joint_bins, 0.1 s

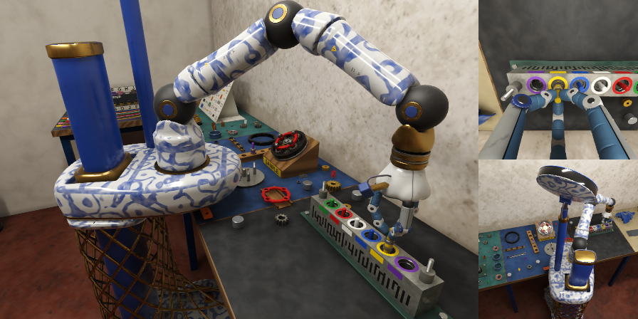R joints 9 53 -38 79 34 60 -134, 526 -295 131, -1 0 -100, 18 98 0, 5, tips 0 -11 146, 9 5 146, -9 5 146. Torso joints 577. Base. Camera 219 -753 509, 1 91 -41, 100 -2 -4

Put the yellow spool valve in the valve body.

129 132 130 128 129 124 127 0 128 128 127 129 129 129 128 127 128 128 128 128 128
